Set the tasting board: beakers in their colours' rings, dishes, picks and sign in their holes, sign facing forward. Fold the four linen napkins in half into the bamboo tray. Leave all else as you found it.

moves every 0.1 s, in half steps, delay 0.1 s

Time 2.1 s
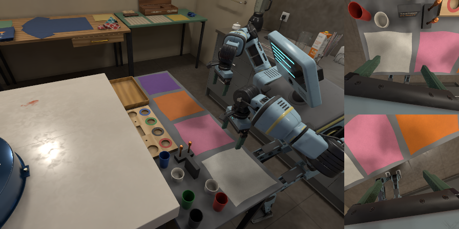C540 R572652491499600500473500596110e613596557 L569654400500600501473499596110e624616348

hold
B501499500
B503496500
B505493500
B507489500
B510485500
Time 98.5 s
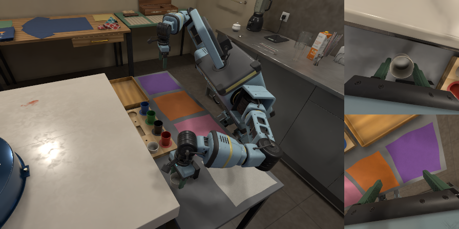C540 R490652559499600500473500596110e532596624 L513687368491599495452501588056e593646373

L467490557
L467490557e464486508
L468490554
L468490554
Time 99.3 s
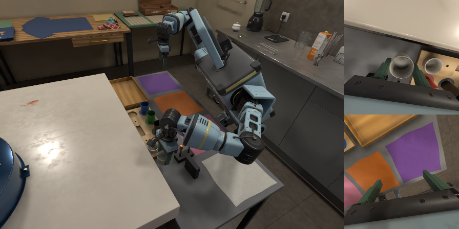C540 R490652559499600500473500596110e532596624 L498682392491599495452501588056e576643378

L468496554e458488519
L469496556e461486520
L469498556501500502500
L469500556
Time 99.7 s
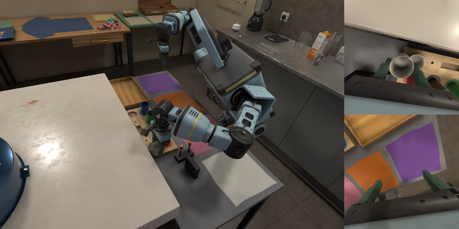C540 R490653559499600500473500596110e532596624 L491682405491599495452500588056e567641382

L467500557
L468500559
L469500558
L469500556
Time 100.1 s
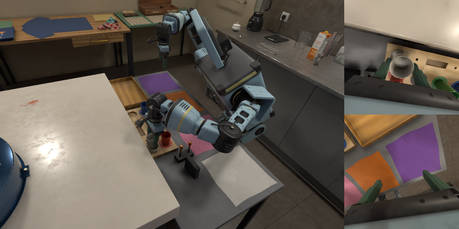C540 R490652559499600500473500596110e532596624 L484682418491599495452500588056e557640388

L469502556e458488537
L469502556
L469502556
L469506556
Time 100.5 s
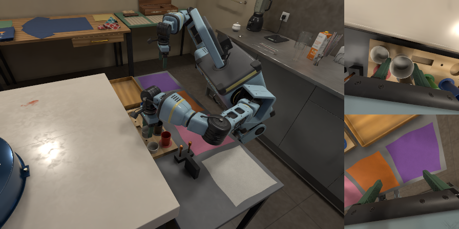C540 R490652559499600499473500596110e531595624 L477682430491599495452500588056e548639396

L467504557
L468504559
L469504558
L469504556
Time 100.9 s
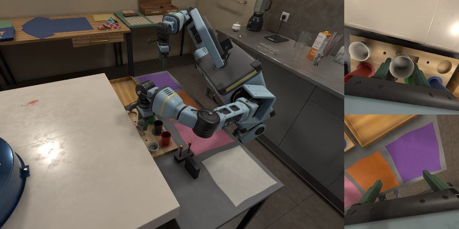C540 R490652559499600500473500596110e531595624 L469683443491600495452500588056e539639406

L469504556e467494553
L469506556
L469504556
L470504555
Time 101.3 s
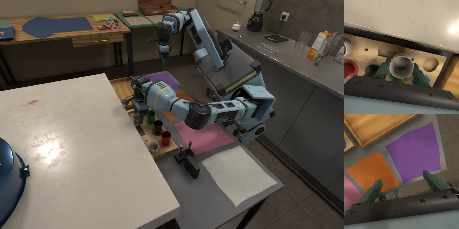C540 R490653559499600500473500596110e532596624 L463684455491599495452500588056e532639417

L472506550
L473504547
L476504544
L478504539
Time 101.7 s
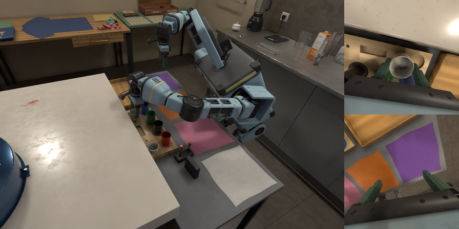C540 R490652559499600500473500596110e532596624 L456685467491600495452500588056e527640430

L480504533
L485504529
L487506524
L491510515
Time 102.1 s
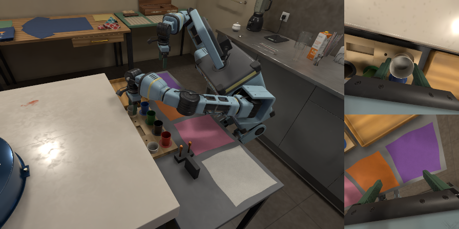C540 R490652559499600500473500596110e532596624 L452686475491599495452500588056e524641440

L495514509
L498512505
L499508503
hold
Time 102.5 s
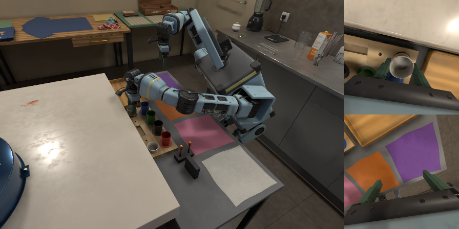C540 R490652559499600500473500596110e532596624 L451689477491599495452500588056e523642444

hold
hold
L499502498
L499504498
L500508500e500496500
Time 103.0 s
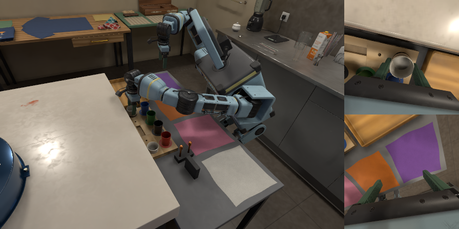C540 R490652559499600499473500596110e532596624 L450689477491599495452500588056e523643444

L500510500
L500510500
L500512500
L500512500
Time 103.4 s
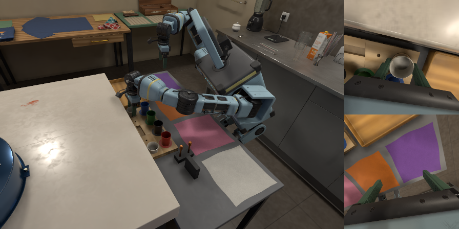C540 R490652559499600499473500596110e532596624 L450692477491599495452500588056e523643443

L500510500
L500510500
L500512500
L500512500
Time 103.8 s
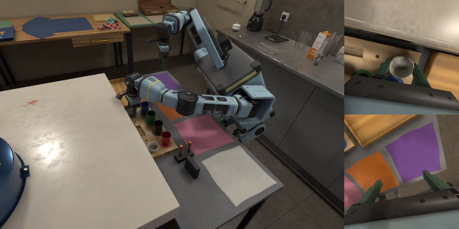C540 R490652559499600499473500596110e532596624 L450694477491599495452500588056e523644443

L500510500
L500500500
hold
hold
